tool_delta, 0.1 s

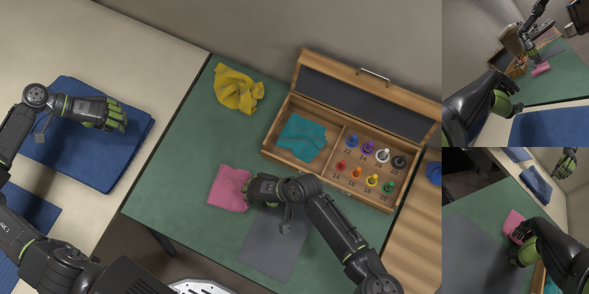R 47 1468 381, 3 100 1, -95 3 32, 40, tips 15 20 124, 21 75 125, 4 75 125, -12 74 122, -28 76 109. L -349 1379 570, 46 89 -5, -88 46 10, 27, tips 15 -26 124, 21 -68 125, 4 -68 125, -12 -68 122, -28 -69 109. Base. Camera 2371, -4 94 35, 100 4 0

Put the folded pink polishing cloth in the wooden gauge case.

R492511487499501500499t500499500i500501500m500500500r500502500l500502500 L500500500500500500499t500500500i500500500m500500500r500500500l500500500
